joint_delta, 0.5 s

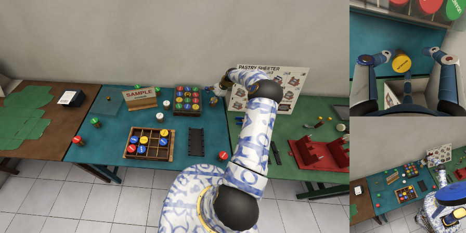R joints 22 64 24 65 -11 42 15, 707 -46 65, 24 19 -95, 92 -36 15, 65, tips 0 -38 147, 38 21 147, -35 20 147. Torso joints 580. Base. Camera 13 157 794, 58 5 -81, 8 -100 0

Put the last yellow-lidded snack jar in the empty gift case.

R500500500500500500500488t500507499i500500500m511494500 B500500500
